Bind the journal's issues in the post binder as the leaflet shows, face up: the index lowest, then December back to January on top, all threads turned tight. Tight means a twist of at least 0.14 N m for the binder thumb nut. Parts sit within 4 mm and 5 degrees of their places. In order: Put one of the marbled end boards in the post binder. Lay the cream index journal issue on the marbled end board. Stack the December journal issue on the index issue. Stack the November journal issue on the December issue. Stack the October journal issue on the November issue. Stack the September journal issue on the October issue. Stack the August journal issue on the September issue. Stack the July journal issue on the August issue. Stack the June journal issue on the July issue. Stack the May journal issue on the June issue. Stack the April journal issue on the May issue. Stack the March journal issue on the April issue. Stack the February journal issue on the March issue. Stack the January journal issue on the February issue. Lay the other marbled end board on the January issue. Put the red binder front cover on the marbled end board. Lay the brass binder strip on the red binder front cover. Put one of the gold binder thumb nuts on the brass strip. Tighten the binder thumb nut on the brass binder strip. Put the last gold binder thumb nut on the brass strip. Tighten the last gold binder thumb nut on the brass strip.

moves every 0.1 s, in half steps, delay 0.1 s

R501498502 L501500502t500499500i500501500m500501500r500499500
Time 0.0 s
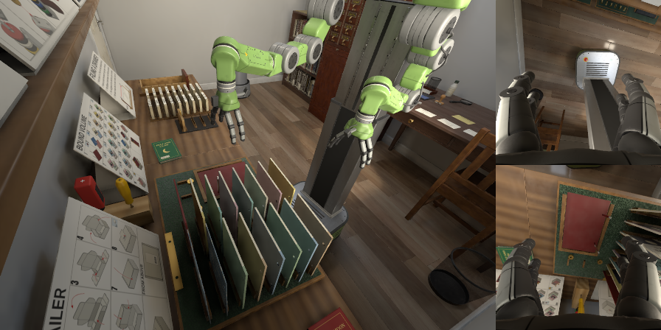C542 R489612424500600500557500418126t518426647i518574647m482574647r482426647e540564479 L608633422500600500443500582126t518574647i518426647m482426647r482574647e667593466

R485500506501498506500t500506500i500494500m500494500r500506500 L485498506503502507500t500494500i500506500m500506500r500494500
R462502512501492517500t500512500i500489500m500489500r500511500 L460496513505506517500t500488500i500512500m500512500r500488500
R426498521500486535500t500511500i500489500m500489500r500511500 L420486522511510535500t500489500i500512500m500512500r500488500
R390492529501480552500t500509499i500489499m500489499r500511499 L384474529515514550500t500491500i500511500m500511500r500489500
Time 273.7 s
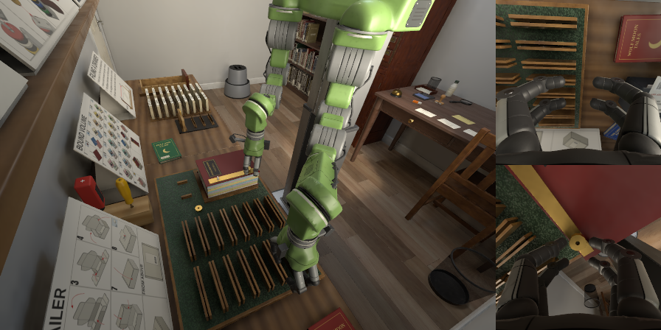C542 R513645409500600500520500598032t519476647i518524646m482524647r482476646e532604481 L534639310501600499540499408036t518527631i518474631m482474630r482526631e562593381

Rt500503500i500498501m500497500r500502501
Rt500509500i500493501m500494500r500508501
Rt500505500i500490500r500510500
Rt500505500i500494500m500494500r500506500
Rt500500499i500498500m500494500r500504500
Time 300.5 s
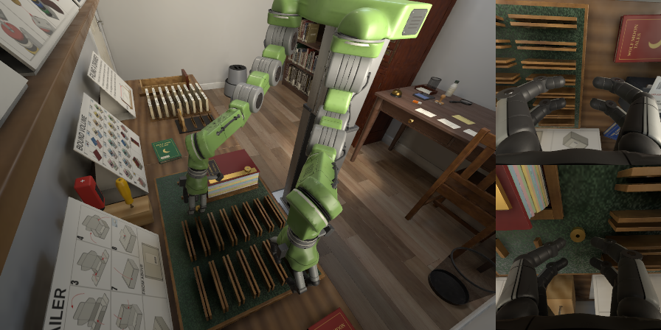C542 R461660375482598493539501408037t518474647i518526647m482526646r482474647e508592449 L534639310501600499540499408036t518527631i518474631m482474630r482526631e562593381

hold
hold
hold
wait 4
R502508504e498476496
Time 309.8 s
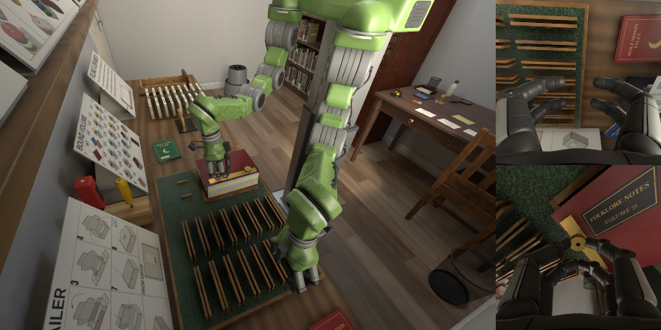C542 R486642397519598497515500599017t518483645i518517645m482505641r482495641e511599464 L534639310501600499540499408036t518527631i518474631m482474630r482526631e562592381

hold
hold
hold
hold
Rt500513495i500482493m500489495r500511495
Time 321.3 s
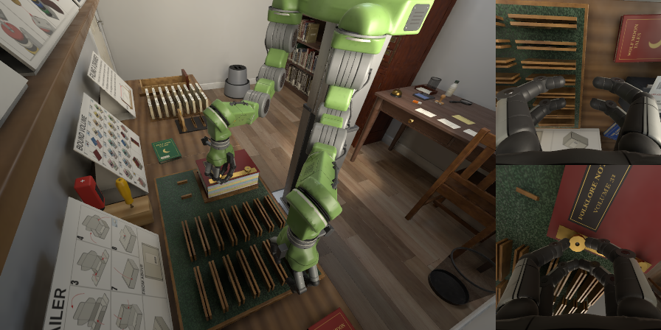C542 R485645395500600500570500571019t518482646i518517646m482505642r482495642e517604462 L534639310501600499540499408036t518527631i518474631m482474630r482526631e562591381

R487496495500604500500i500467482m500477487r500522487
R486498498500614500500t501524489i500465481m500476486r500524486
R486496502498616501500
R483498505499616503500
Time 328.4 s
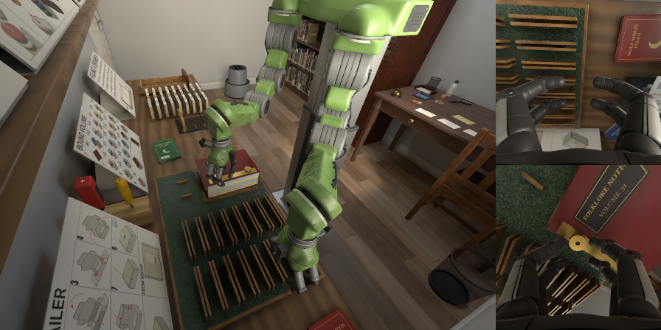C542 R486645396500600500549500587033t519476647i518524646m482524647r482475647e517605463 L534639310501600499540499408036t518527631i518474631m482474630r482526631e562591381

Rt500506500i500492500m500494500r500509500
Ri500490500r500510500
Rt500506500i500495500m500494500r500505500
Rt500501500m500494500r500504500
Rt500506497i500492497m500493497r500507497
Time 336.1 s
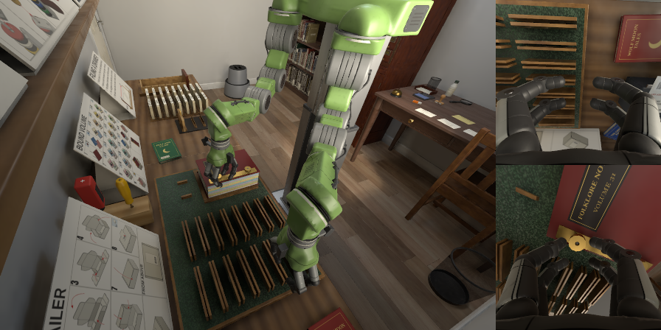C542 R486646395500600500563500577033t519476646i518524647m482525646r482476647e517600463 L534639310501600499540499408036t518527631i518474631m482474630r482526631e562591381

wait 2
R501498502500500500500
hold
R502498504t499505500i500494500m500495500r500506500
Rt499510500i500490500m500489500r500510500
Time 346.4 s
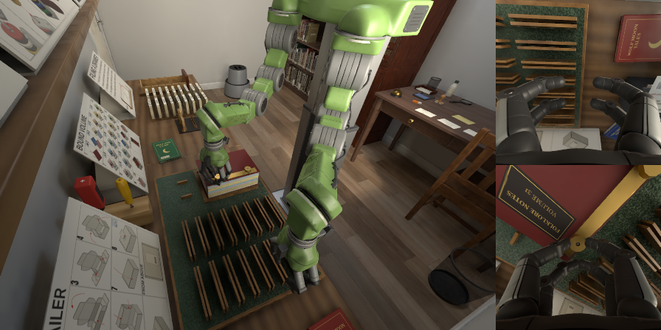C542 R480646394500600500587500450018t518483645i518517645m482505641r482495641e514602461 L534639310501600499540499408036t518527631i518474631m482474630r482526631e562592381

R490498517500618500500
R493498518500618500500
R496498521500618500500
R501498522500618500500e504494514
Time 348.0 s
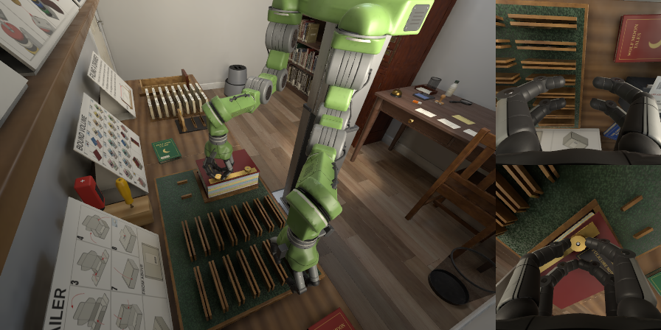C542 R483646402500600500403500525018t518483645i518517646m482505641r482495641e518593470 L534639310501600499540499408036t518527631i518474631m482474630r482526631e562592381

R507498501500544500500
R507498501500544500500
R507498501498544501500
R506498499498544501500
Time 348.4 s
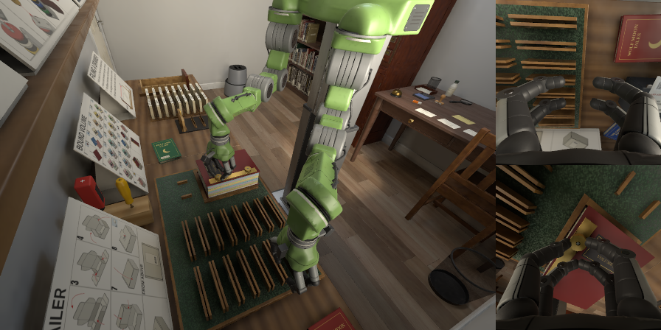C542 R484646401500600500418500558017t518483645i518517646m482505641r482495641e519591471 L534639310501600499540499408036t518527631i518474631m482474630r482526631e562592381

R506498499500542500500
R504498500500528500500
Re498500496 Le499492498
hold
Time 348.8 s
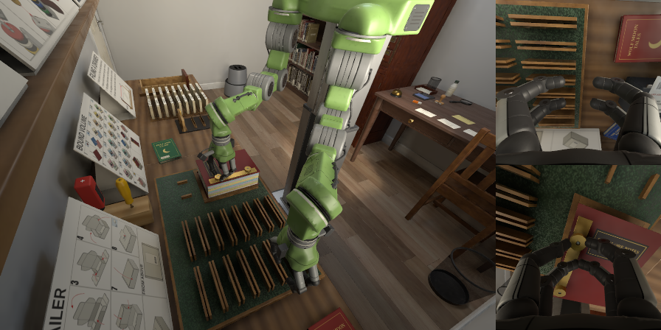C542 R485646401500600500431500573017t517483645i518517646m482505641r482495641e519589470 L534639310501600499540499408036t518527631i518474631m482474630r482526631e562592381

hold
Rt501518492i499472487m500484491r500516491
Rt500506498i500490497m500494498r500506498
Rt500499500i500501500m500501500r500499500
Rt500499500i500501500m500501500r500499500
Rt500499500i500502500m500502500r500499500
Rt500498500i500502500m500502500r500498500
Rt500495500i500505500m500507501r500493501
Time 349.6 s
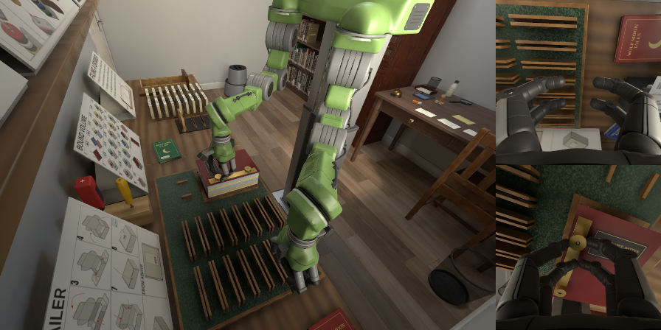C542 R485646401500600500431500573023t517481646i518519646m482508642r482493642e519590470 L534639310501600499540499408036t518527631i518474631m482474630r482526631e562591381

Rt501494500i500505500m500512503r500488503
Rt501496500m500513503r500487503
Rt501499500m500511503r500490503
R502498504499498498500r500493502
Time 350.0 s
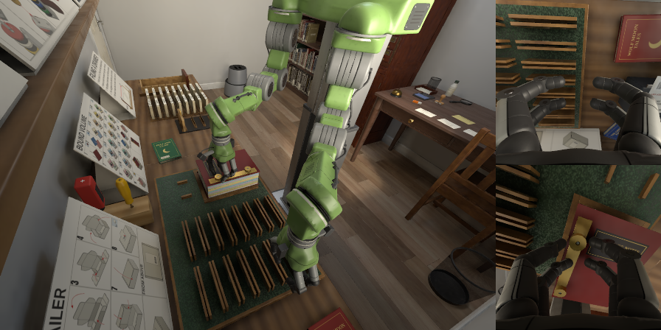C542 R485646401500600500431500573033t518475646i518524646m482519645r482481645e519590470 L534639310501600499540499408036t518527631i518474631m482474630r482526631e562591381

R500498504500484500500m500504501
R496498506500468500500t500500501m500502501
R496498506500460500500
R496498506500462500500r500499500
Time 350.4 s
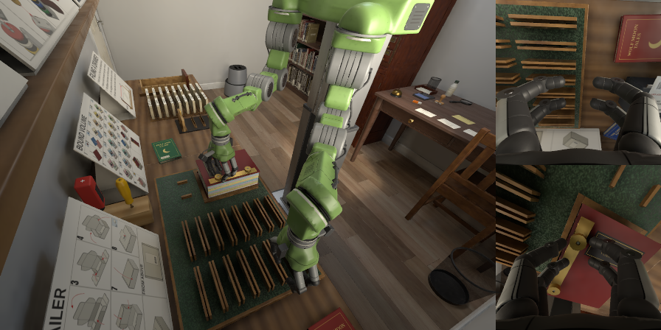C542 R485646401500600500421500562033t518475646i518525646m482524646r482476646e519590470 L534639310501600499540499408036t518527631i518474631m482474630r482526631e562591381

R498498505500476500500
hold
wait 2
Rt500507500i500495500m500494500r500505500
Rt500512500i500490500m500489500r500511500
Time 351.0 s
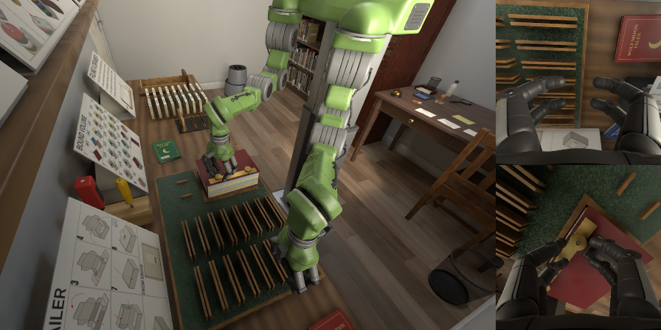C542 R484646402500600500413500550033t518475647i518525646m482524647r482476646e519591471 L534639310501600499540499408036t518527631i518474631m482474630r482526631e562591381

Rt500506500i500492500m500492500r500508500
Rt500507497i500491497m500490497r500510497
Rt500515492i500479490m500480490r500519490
Rt500522489i500470485m500473485r500527486
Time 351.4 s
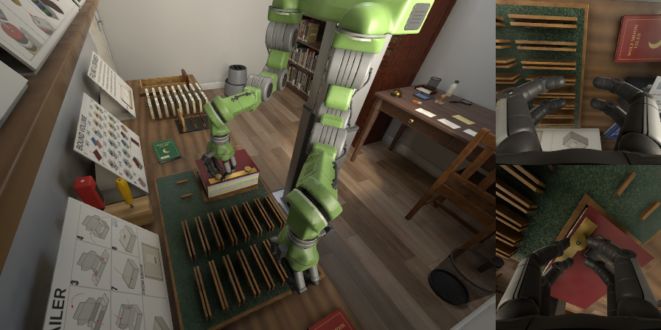C542 R484646402500600500413500550021t518482647i518519647m482515646r482485646e519591471 L534639310501600499540499408036t518527631i518474631m482474630r482526631e562591381

Rt500515493i500480491m500487493r500513494
Rt500510496i500486495m500498500r500502500
R501496502498508501500t500513495i500483493m500495498r500505498
R504498500498526501500t500516494i500479491m500491496r500509496
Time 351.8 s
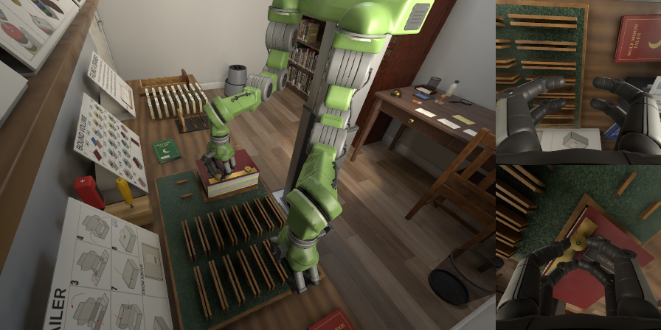C542 R484646402500600500413500550019t518483646i518518646m482506642r482494642e519591471 L534639310501600499540499408036t518527631i518474631m482474630r482526631e562591381

R506498499500538500500t500511496i500486495m500497499r500502499
R506498499500544500500
R504498500500536500500t501511495i500484494m500496498r500504498
R503498501t501514494i500481492m500492496r500508496
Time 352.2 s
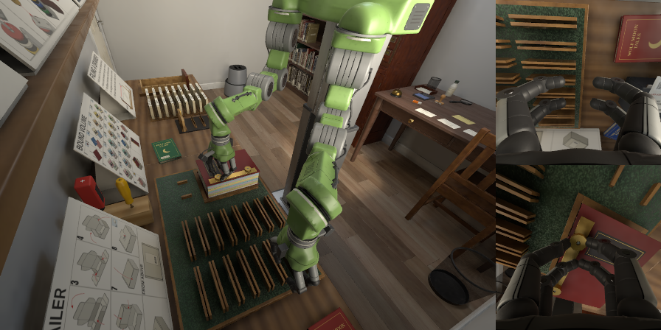C542 R485646401500600500427500569019t518483646i518518646m482506642r482493642e519589470 L534639310501600499540499408036t518527631i518474631m482474630r482526631e562591381

Rt501517492i500477489m500488493r500512494
Rt501519491i500474487m500485492r500514492
Rt501522490i500471485m500483490r500517491
Rt501524488i500468483m500480488r500520488
hold
hold
Rr500519489
R499496503
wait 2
Rt500512495i500483493m500490495r500510495
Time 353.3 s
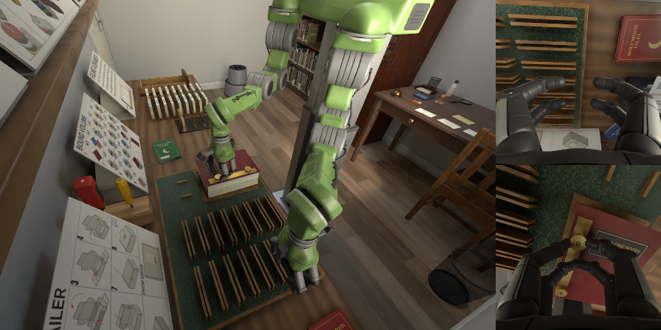C542 R485646401500600500432500574018t518483646i518517645m482505641r482495641e519589470 L534639310501600499540499408036t518527631i518474631m482474630r482526631e562591381

Rt500499500i500499500m500499500r500501500
Ri500501500m500501500r500499500
R501498502t500499500i500502500m500501500r500499500
Rt500499500i500502500m500502500r500498500
Rt500498500i500502500m500502500r500498500
Rt501491500i500509500m500514502r500487502
Rt501486500i500514501m500522504r500479504
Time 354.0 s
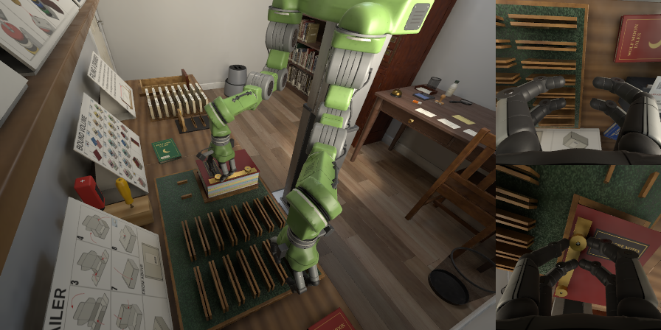C542 R485646401500600500433500574024t517480646i518520646m482508642r482492642e519589470 L534639310501600499540499408036t518527631i518474631m482474630r482526631e562591381

Rt501482500i500519501m500527504r500474504
Rt500484500i500518500m500524502r500476502
Rt500490500i500511500m500516501r500483501
Rm500509500
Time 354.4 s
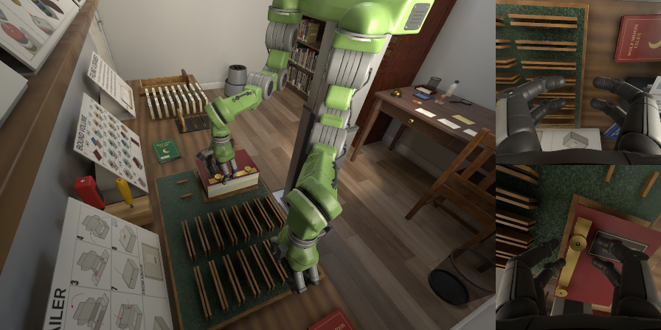C542 R485646401500600500433500574060t518462646i518538647m482533646r482467646e519589470 L534639310501600499540499408036t518527631i518474631m482474630r482526631e562591381

hold
Rm500502500
Rr500499500
hold
R502496504
R502490504
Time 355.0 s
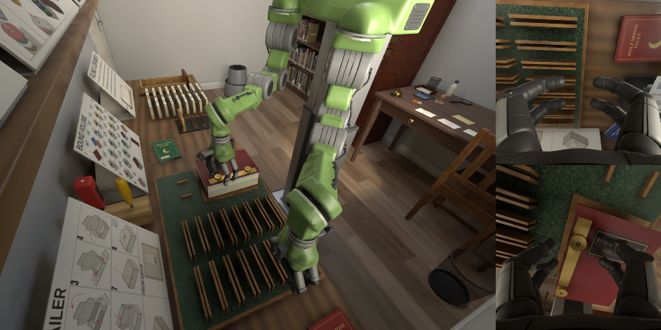C542 R485646401500600500433500574069t518457646i518543647m482542647r482458647e519589470 L534639310501600499540499408036t518527631i518474631m482474630r482526631e562591381

R501484502e498500496
R501476502
R500466504
R500454504
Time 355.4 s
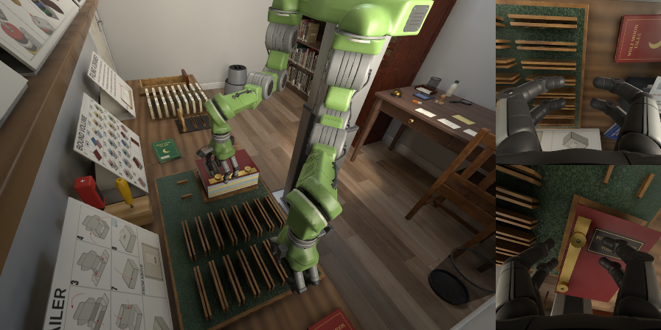C542 R485642401500600500433500574069t518457646i518543647m482542647r482458647e519588470 L534639310501600499540499408036t518527631i518474631m482474630r482526631e562592381

R489454520
R467460549
R449476577
R436488594e486510552
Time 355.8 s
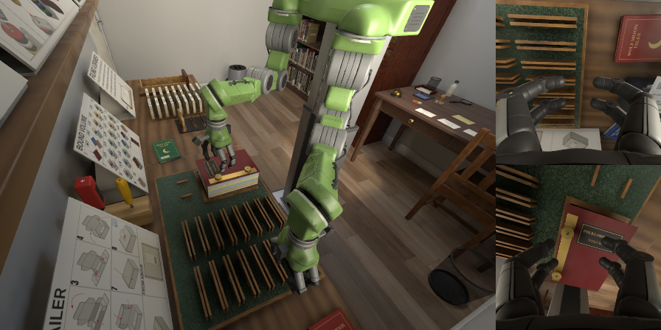C542 R479633409500600500433500574069t518457646i518543647m482542647r482458647e518584476 L534639310501600499540499408036t518527631i518474631m482474630r482526631e562592381

R432496600
R431498600
R430498599
R432498598
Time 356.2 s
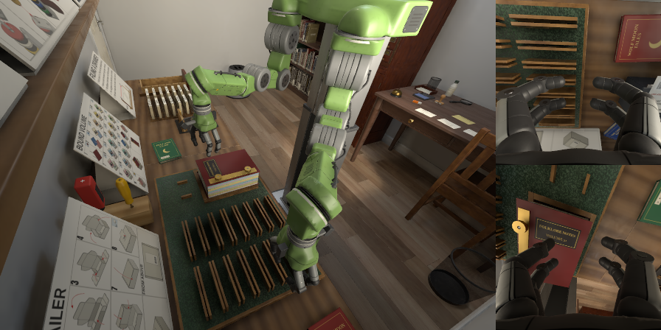C542 R466633427500600499433501574069t518457646i518543647m482542647r482458647e516586484 L534639311501600499540499408036t518527631i518474631m482474630r482526631e562592381

R437498595
R441498589
R451498572
R465498550
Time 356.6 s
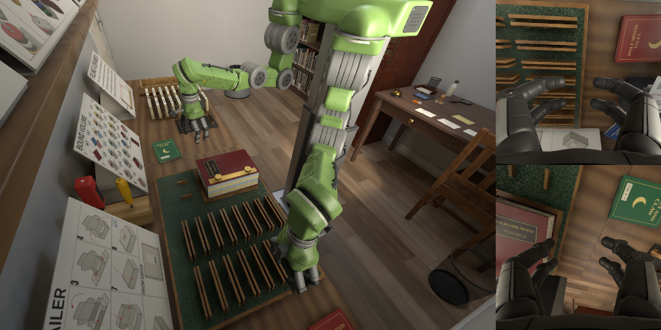C542 R453633446501600500433501574069t518457646i518543647m482542647r482458647e512587492 L534639310501600499540499408036t518527631i518474631m482474630r482526631e562592381

R482498530
R495500513
hold
hold
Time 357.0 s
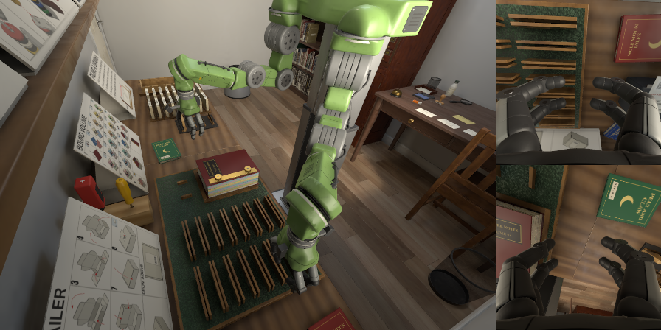C542 R449633451500600500433500574069t518457646i518543647m482542647r482458647e511587495 L534639310501600499540499408036t518527631i518474631m482474630r482526631e562592381

hold
hold
hold
hold
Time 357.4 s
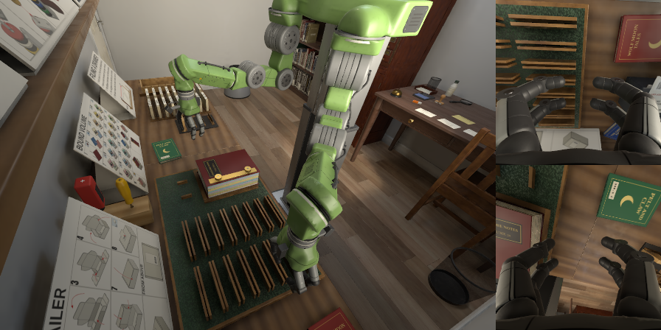C542 R449633451500600500433500574069t518457646i518543647m482542647r482458647e511587495 L534639310501600499540499408036t518527631i518474631m482474630r482526631e562592381

hold
hold
hold
hold
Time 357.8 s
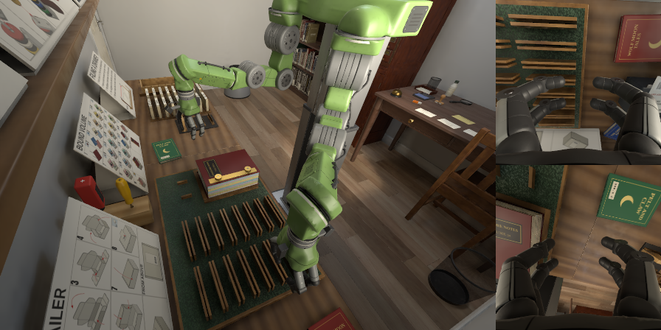C542 R449633451500600500433500574069t518457646i518543647m482542647r482458647e511587495 L534639310501600499540499408036t518527631i518474631m482474630r482526631e562592381

done
